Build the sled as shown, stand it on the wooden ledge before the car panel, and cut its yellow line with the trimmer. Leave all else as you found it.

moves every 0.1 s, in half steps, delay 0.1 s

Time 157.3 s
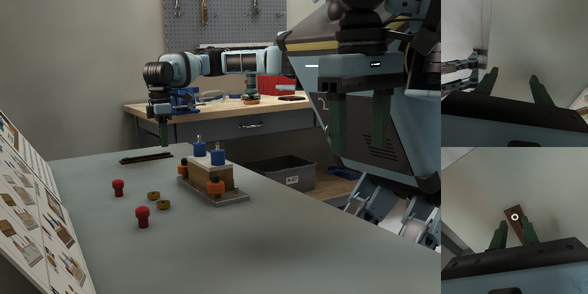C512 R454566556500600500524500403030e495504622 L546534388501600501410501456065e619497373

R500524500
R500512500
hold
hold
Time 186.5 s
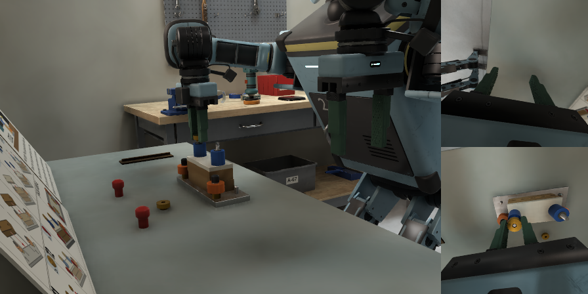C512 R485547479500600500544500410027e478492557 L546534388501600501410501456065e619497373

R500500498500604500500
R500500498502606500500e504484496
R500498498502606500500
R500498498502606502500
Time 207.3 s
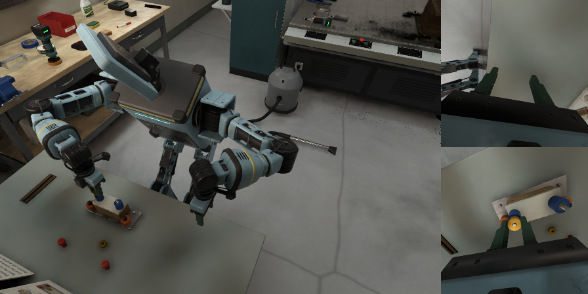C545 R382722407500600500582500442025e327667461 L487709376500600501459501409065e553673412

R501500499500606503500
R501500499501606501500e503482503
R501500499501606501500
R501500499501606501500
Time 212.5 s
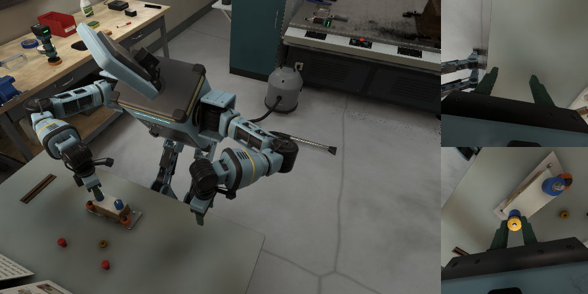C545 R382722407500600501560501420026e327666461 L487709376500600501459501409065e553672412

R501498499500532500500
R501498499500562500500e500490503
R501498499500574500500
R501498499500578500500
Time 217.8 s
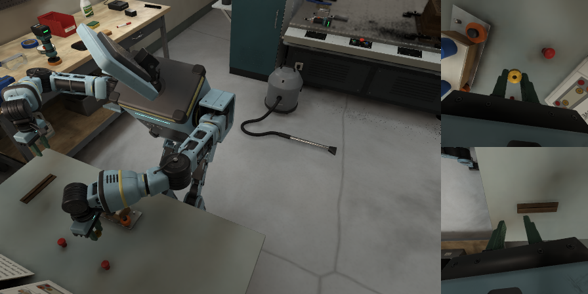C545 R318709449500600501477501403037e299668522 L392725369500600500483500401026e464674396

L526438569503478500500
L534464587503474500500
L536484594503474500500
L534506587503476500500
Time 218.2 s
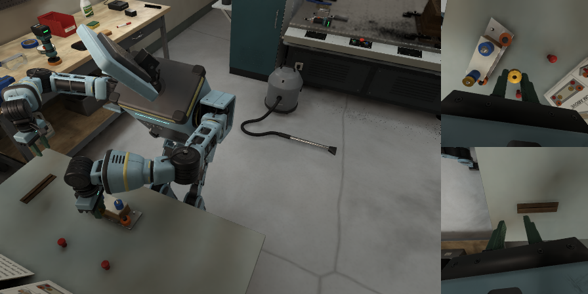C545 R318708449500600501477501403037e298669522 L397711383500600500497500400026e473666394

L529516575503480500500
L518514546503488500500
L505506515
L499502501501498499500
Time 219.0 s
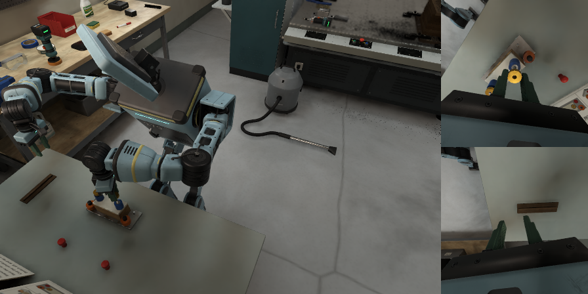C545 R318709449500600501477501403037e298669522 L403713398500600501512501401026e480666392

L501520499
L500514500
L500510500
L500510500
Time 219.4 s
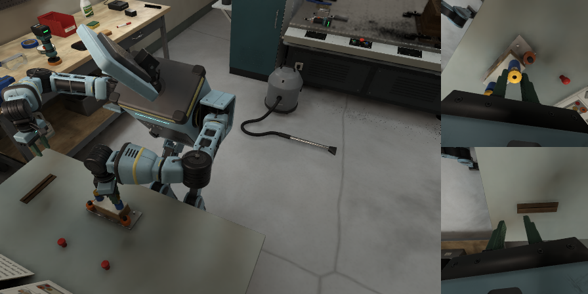C545 R318709449500600501477501403037e298669522 L403717398500600501512501401026e481668392

L500512500
L500512500
L500512500
L500512500
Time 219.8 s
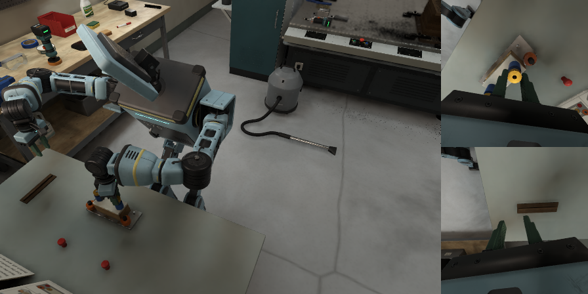C545 R318709449500600501477501403037e298669522 L403719398500600501512501401026e481669392

hold
hold
L500506500499544499500
L500506500499588499500e500502500
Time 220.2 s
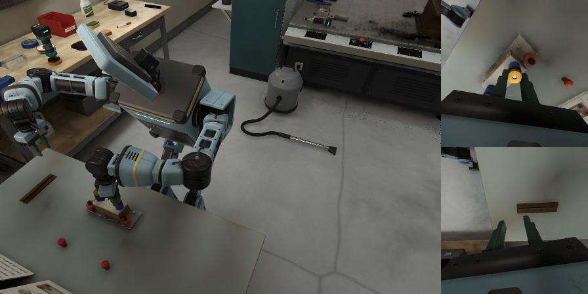C545 R318708449500600500477500403037e298669522 L403720398499600501512501401025e481670392

L500506500499604499500
L500506500499604499500
L500506500499604499500
L500506500499604499500
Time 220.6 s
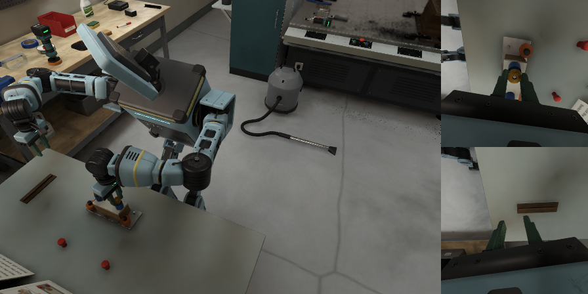C545 R318709449500600500477500403037e299669522 L403720398500600501444500417025e480671392

L500506500499606499500
L500506500499606499500
L500506500499604499500
L500504500499604499500e500502500
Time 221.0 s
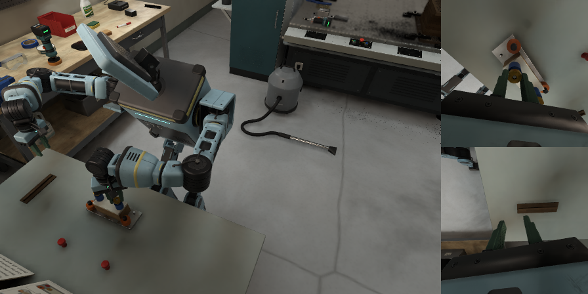C545 R318709449500600501477501403037e299669522 L404720398500600500402500482025e480673391

L500504500499606499500
L500504500499604499500
L499504499499604499500
L499504499499604499500
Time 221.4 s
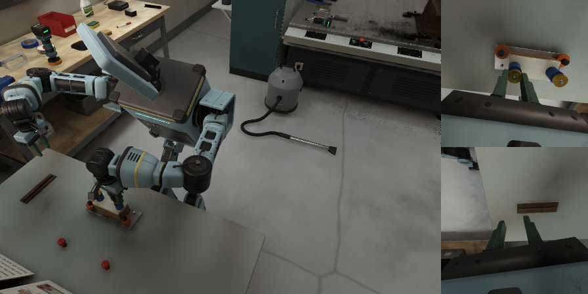C545 R318708449500600500477500403037e299668522 L404720398499600500418499557025e481674391

L499504499499604499500
L499504499499598499512
L499504499499560499500
L499504499499522499500
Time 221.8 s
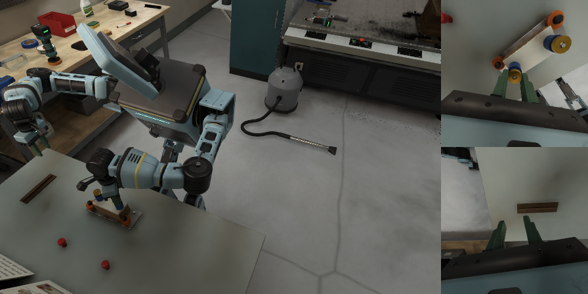C545 R318708449500600500477500403037e299668522 L404720398499600501480499598025e481675391

hold
L500500500500498500500
L500500500500484500500
L500502500500466500500
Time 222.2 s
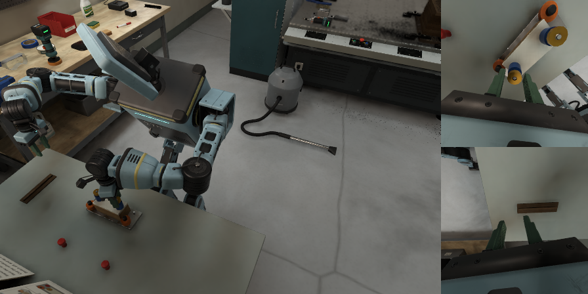C545 R318709449500600501477501403037e299668522 L404721398500600501489499599037e480675391

L500502500500436500500e503492500
L500500500500410500500
L501498501500400500500
L501500501500398500500
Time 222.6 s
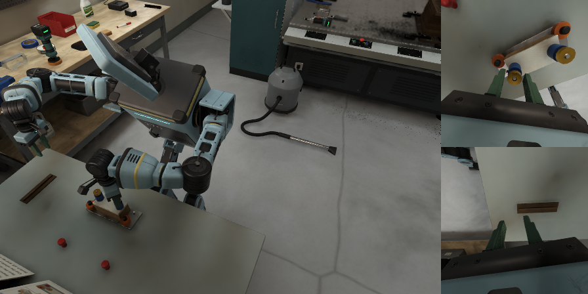C545 R318709449500600501477501403037e298669522 L404721398500600500446500584037e480674391

L500502500500396500500
L499500499500398503500
L500500500500398503500e503492500
L500500500501398501500
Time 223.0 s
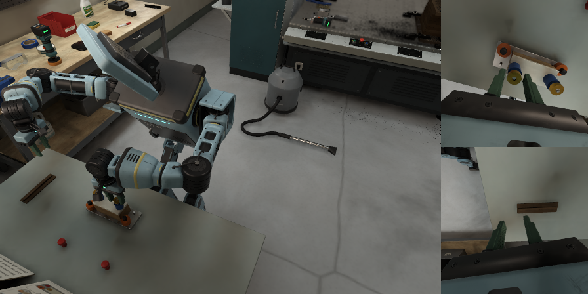C545 R318709449500600501477501403037e299669522 L403721398500600500402500522037e480674391

L499500501500398500500
R500500500 L499500501500398500500
L500500500501398501500e501488501
L501500499501396501500
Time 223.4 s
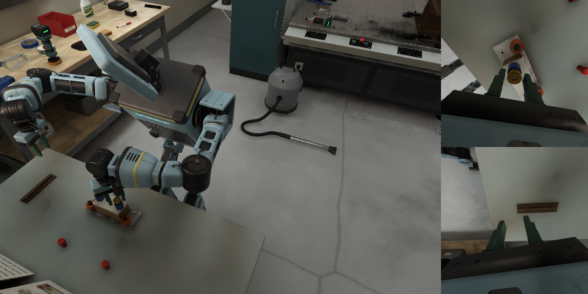C545 R318709449500600501477501403037e298669522 L403721398500600500415500447037e480673391

L501500499500396500500
L500502500500398500500
L497498500499398501500
L500500500501398501500
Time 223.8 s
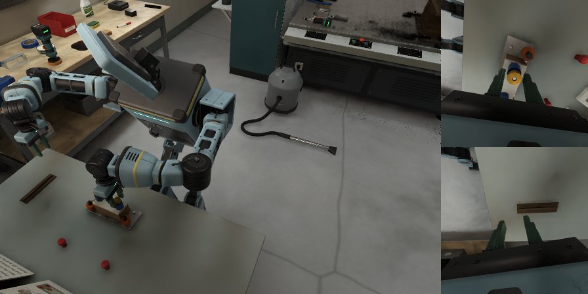C545 R318709449500600501477501403037e299668522 L404721398500600500478500402037e480671392

L500500500501398501500
L501500499500398500500e501486501
L500500500500398500500
L500500500500398500500
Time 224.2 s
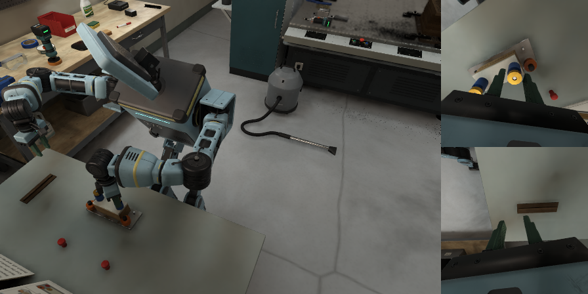C545 R318709449500600501477501403037e299668522 L403721398500600500553500415037e481669392

L500498500500398500500
L501500499500398500500
L501500499499398501500
L500500500500398503500e503484503
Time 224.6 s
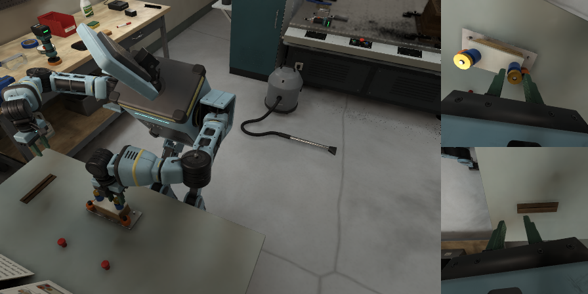C545 R318709449500600501477500403037e299668522 L404721398500600500597500477037e481667392

L500500500501398501500
L500500500500404500500
L500500500500440500500
hold
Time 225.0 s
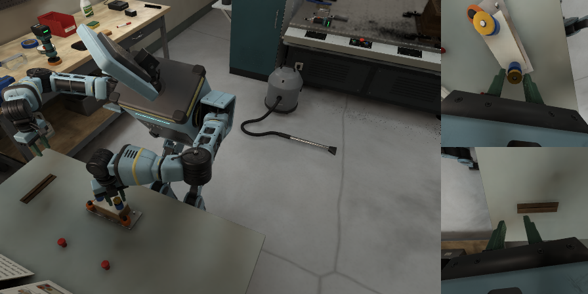C545 R318709449500600501477501403037e299669522 L404721398500600500586500551037e481665393

hold
L500500500500500500463
hold
hold
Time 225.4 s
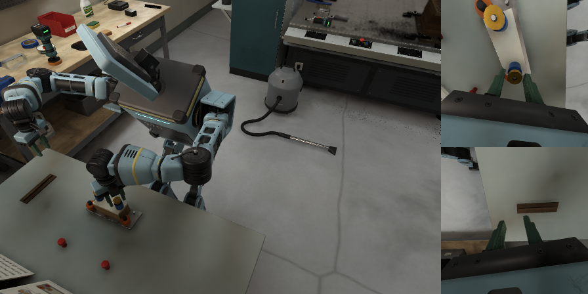C545 R318709449500600501477501403037e298669522 L404721398500600500581500559036e481665393

hold
L500500500500508500500
L500500500500546500500
L500500500500584500500
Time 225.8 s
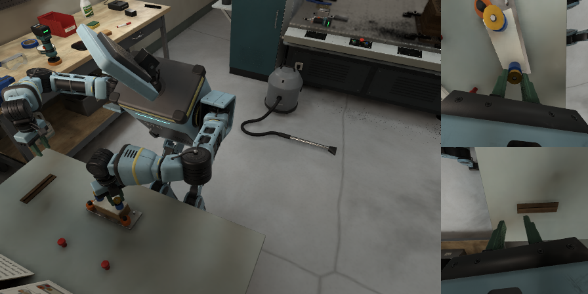C545 R318709449500600501477501403037e298669522 L404721398500600500582500557027e481665393

L500500500500602500500
L500500500499606499500
L500500500499606499500
L500500500499604499500
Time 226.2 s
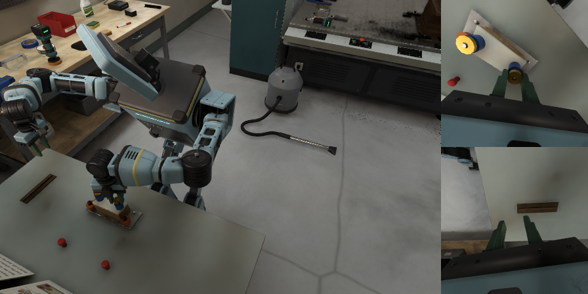C545 R318709449500600501477501403037e298669522 L404721398499600500599501489027e481667392

L500500500499606499500e497502500
L500498500499606499500
L500498500499606499500
L500498500499604499500
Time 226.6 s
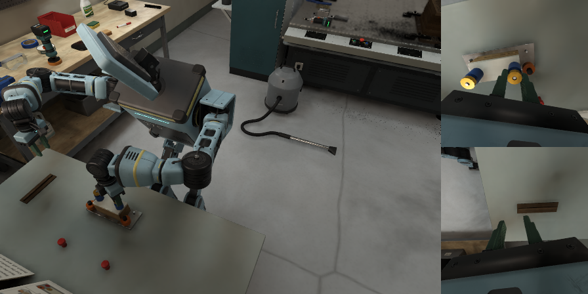C545 R318708449500600500477500403037e299668522 L403721398499600500561501421027e481669392

L500498500499604499500
L500498500499606499500
L500498500499606499500
L500498500499604499500
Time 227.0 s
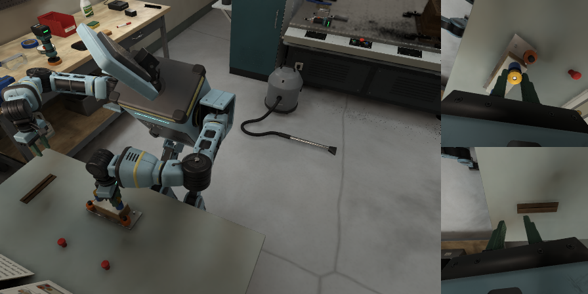C545 R318709449500600501477501403037e299668522 L403721398500600501485501401027e481671392

L501498499497606500500
L501498499497606500500e503496500
L501498499499606499500
L501498499499606499500
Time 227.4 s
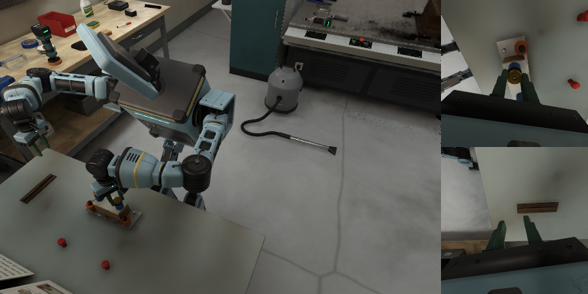C545 R318709449500600500477500403037e299668522 L403721398500600501418500442027e480672392

L501498499500606500500
L501498499500606500500
L499498499499604499500
L499498499499604499500
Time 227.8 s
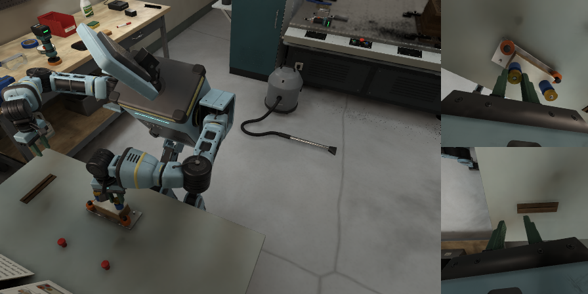C545 R318709449500600501477501403037e299668522 L404721398500600501402500519027e481674391

L499498499499606501500
L499498499500598500500
L499498499499562499500
hold
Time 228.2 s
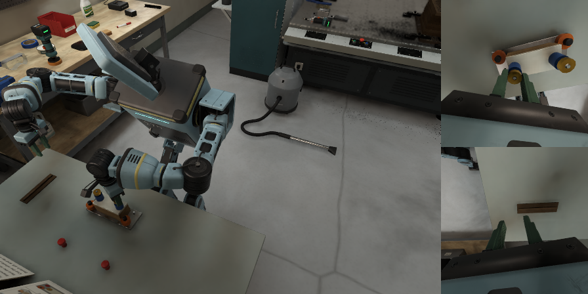C545 R318709449500600501477501403037e299668522 L404721398500600501443499583027e480675391

hold
hold
L499498499499544501500
L499498499499582501510e500494500
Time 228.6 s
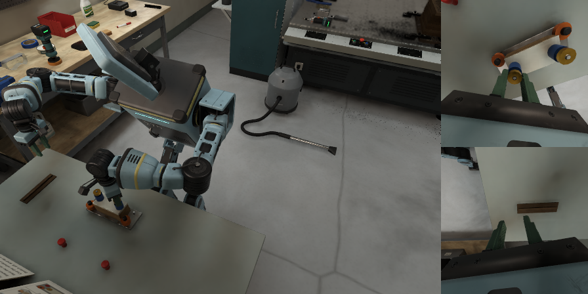C545 R318709449500600501477501403037e299668522 L404721398500600501452499588027e480675391

L499498499499560499500
L500498500499520499500
hold
L500502500500492500500
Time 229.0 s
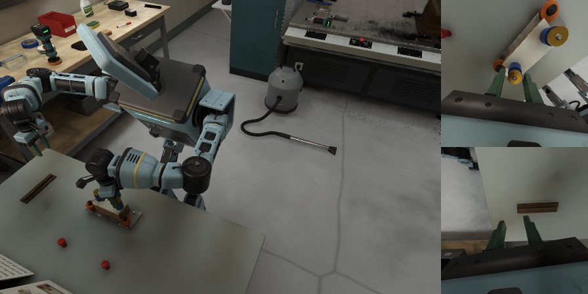C545 R318709449500600501477501403037e299668522 L404721398500600500490500600037e480675391

L500500500501454501500
L499500501501416501500
L499500501500398500500
L500500500500396500500
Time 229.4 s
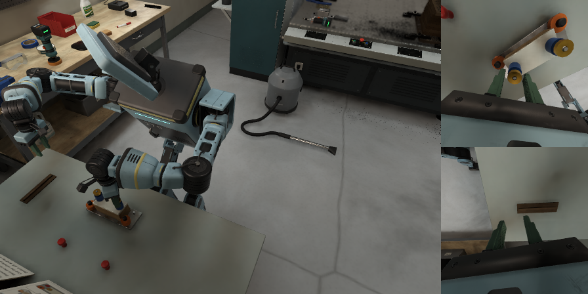C545 R318709449500600501477501403037e298668522 L404721398500600501458499591037e480675391

L500500500499394501500
L500500500500394500500e503494500
L500500500501394501500
L500500500501394501500
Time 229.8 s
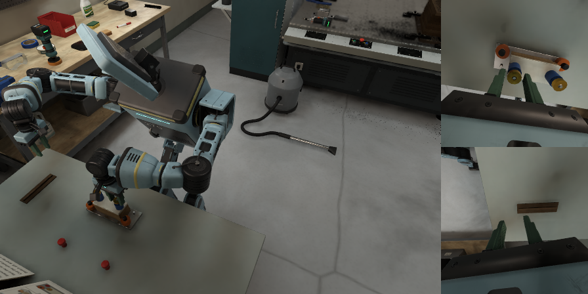C545 R318709449500600501477501403037e298669522 L404721398500600500405500532037e480674391

L500498500500394500500
L500500500500396500500e501490501
L500500500499396501500
L500500500500394503500
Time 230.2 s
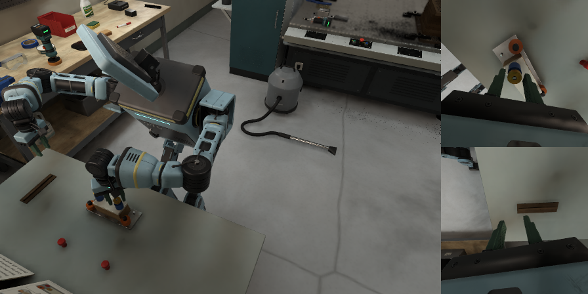C545 R318708449500600501477501403037e299669522 L404721398500600500411500454037e480673392

L500502500501394501500
L500500500501396501500e499488501
L500500500500396500500
L500500500500394500500
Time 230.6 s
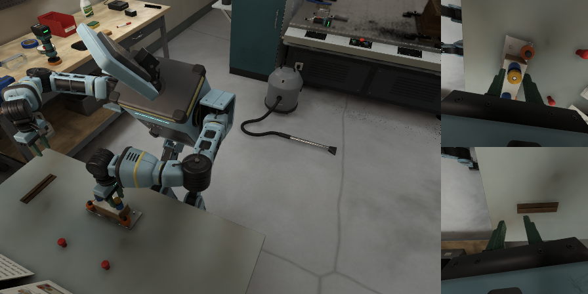C545 R318709449500600500477500403037e299668522 L403721398500600500471500404037e481671392

L500500500501394501500
L500498497501396501500
L501500499500396500500
L500500500500394500500e499486501
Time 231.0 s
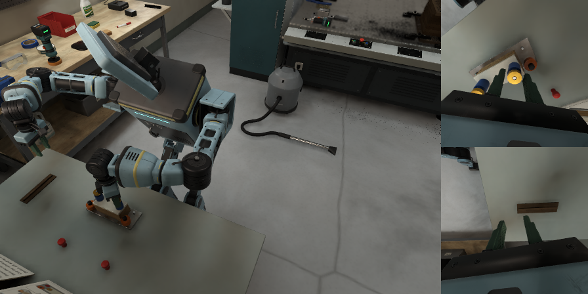C545 R318709449500600501477501403037e299668522 L403721398500600501549501413037e481670392

L500500500500394500500
L500500500500394500500
L500500500500396500500
L500500500501396501500
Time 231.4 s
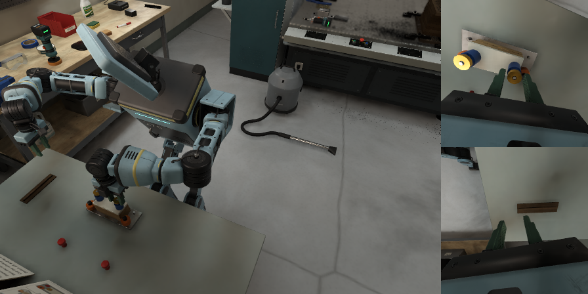C545 R318709449500600501477501403037e299669522 L404721398500600500597500475037e481667392

L500500500501394501500
L500500500500400500500e500486503
L500500500500440500500
L500498500500480500500
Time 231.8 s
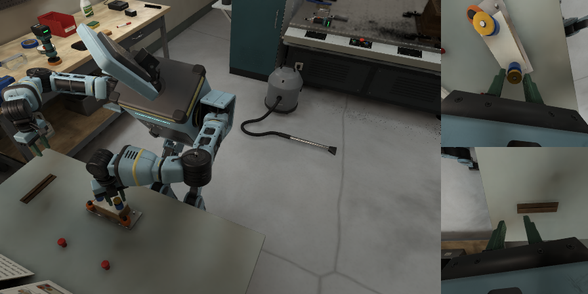C545 R318709449500600501477501403037e298669522 L404721398500600500586500551037e481666392

hold
L500500500500500500463
hold
hold
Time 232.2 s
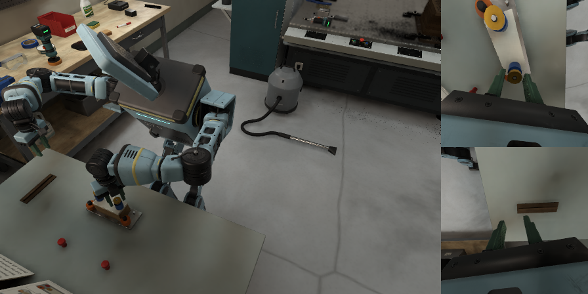C545 R318709449500600501477501403037e299669522 L404721398500600500581500559030e481665393

hold
L500500500500508500500
L500500500500544500500
L500500500500584500500
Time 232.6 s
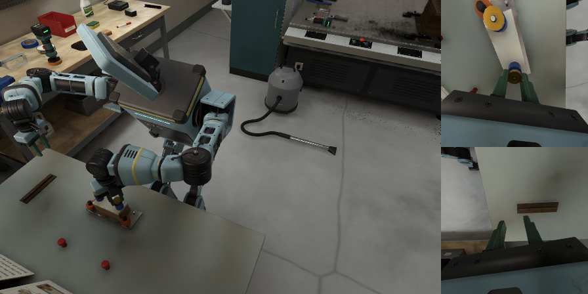C545 R318709449500600501477501403037e299669522 L404721398500600500582500557025e481665393

L500500500499602499500
L500500500499606499500
L500500500499606499500
L500500500499606499500e500500500
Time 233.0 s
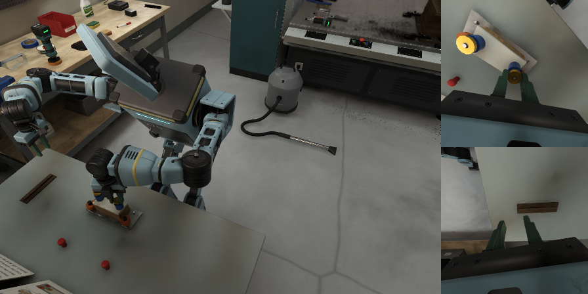C545 R318709449500600501477501403037e298669522 L404721398500600500599500489025e481668392

L500500500499604499500
L500500500499604499500
L500500500499606499500
L500500500499606499500
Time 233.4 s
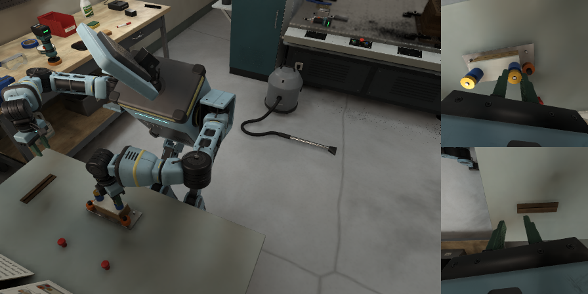C545 R318709449500600500477500403037e299668522 L403721398500600501561501421025e481669392

L500500500499606499500
L500500500499606499500
L500500500497604500500
L500500500497604500500
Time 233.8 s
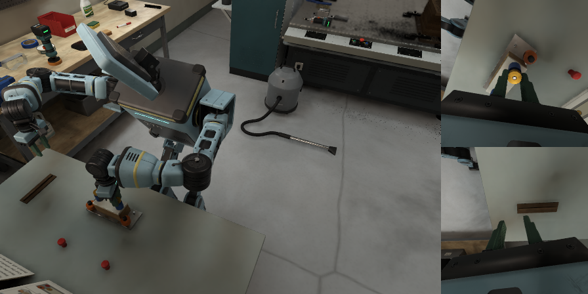C545 R318709449500600501477501403037e299668522 L403721398500600501485501401025e481671392

L500500500499606499500
L500500500499606499500e500500500
L500500500497606500500
L500500500499606499500
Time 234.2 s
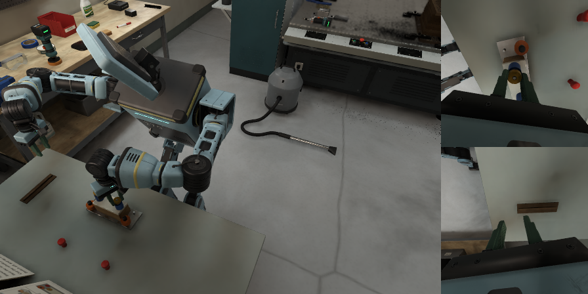C545 R318709449500600501477501403037e299669522 L403721398500600501418500442025e480673391

L500500500499604499500
L500500500500606500500
L500500500499606499500
L500500500499604499500
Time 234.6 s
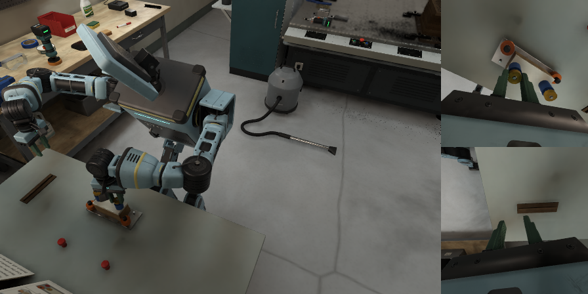C545 R318709449500600501477501403037e299669522 L404721398500600501402500519025e480674391

L500500500499606499500e500500500
L500500500499606499500
L500500500499606499500
L500500500499598499512
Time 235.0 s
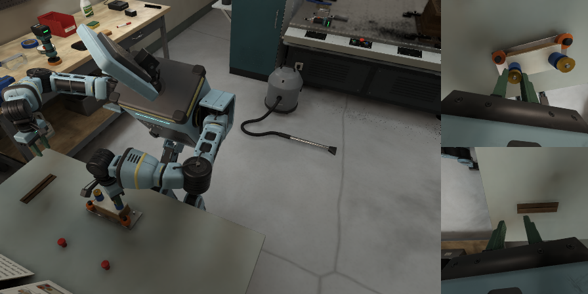C545 R318709449500600501477501403037e298669522 L404721398499600501445499584025e481675391

L500500500499560499500
hold
hold
L500500500500492500500
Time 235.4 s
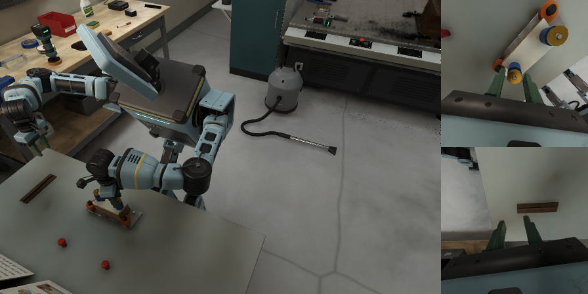C545 R318709449500600501477501403037e299669522 L404721398500600501490499599037e480676391

L500500500500456500500
L500500500500416500500e501488501
L500500500500398500500
L500500500500396500500
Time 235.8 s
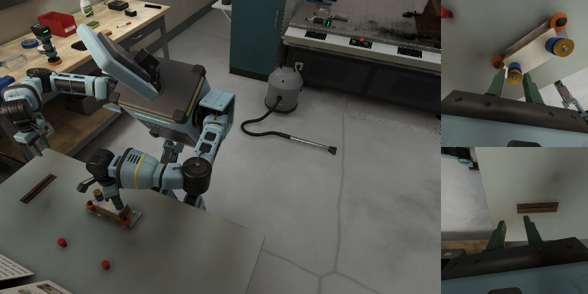C545 R318708449500600501477501403037e299668522 L404721398500600500458500591037e480675391

L500502500501394501500
L500498500500394503500
L500498500500394500500
L500500500500396500500
